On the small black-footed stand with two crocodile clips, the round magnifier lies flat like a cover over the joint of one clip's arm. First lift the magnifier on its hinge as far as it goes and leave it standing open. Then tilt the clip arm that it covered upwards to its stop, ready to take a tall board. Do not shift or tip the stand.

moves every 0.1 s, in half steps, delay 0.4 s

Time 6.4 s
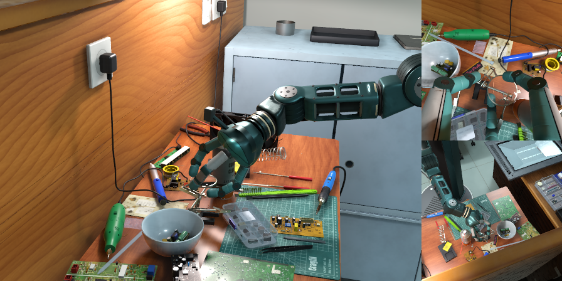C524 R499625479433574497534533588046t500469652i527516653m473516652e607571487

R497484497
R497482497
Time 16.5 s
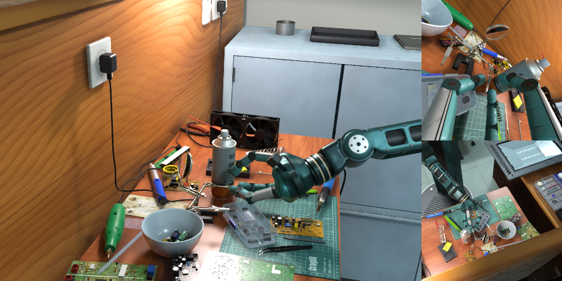C524 R518628483416534541534475591027t500478653i519511653m481511653e634581479

R486508507
R492504503
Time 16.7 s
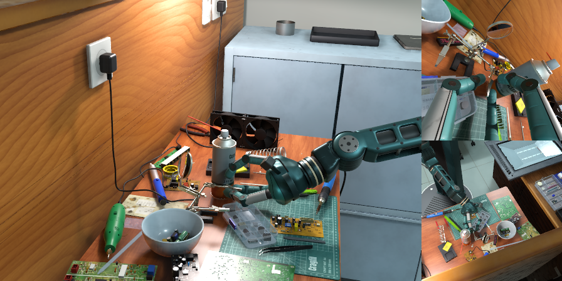C524 R515630485415534540533475591027t500478653i519511653m481511653e630580479

hold
hold
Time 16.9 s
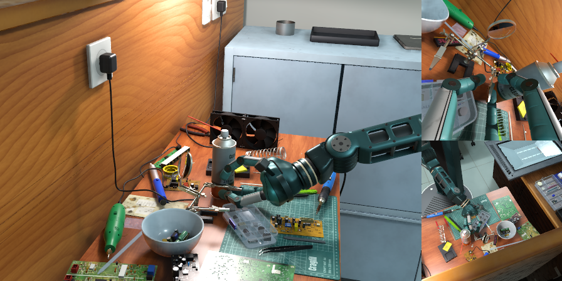C524 R513632485415534540533475591027t500478653i519511653m481511653e627579480

hold
Rt500506500i495497500m505497500
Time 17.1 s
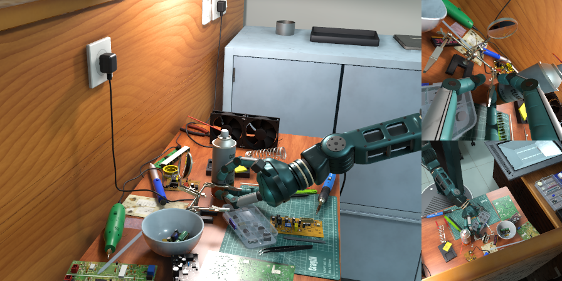C524 R512632486415534540533475591027t500478653i519511653m481511653e626579480

hold
Ri495497500m505497500
Rt500506500i495497500m506497500
